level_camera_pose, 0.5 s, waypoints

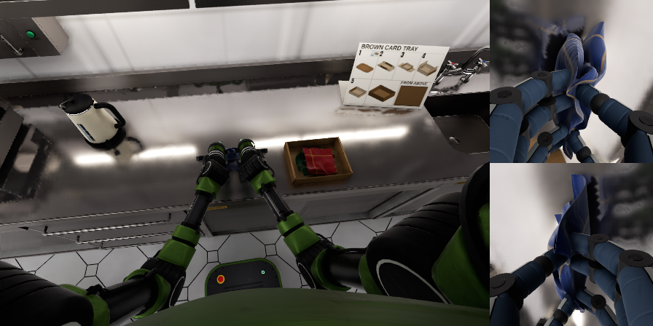R -19 822 507, -21 87 46, 8 48 -87, 0, tips 0 -11 145, 12 5 146, -12 5 147. L -93 823 496, 8 87 49, -15 -48 87, 0, tips 0 11 144, 12 -7 146, -12 -4 147. Base. Camera 917, 0 88 48, 100 0 0
R495706377479587546508548413000t500500500i500500500m500500500 L477706374508587549485452587000t500500500i500500500m500500500 B500500500

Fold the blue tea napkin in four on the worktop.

R497712366477578559507561421000t500511495i500492496m500490495 L478712363506579562486440578000t500491496i500508497m500509495
